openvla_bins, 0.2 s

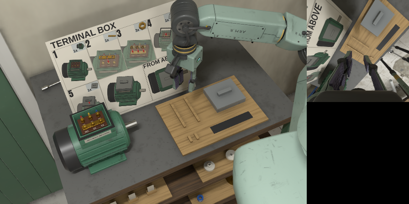R 92 -55 1101, 7 61 79, 83 40 -38, 32. Base. Camera 1855, -8 -62 -78

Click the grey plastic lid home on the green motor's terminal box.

157 123 143 129 145 149 69 128 128 128
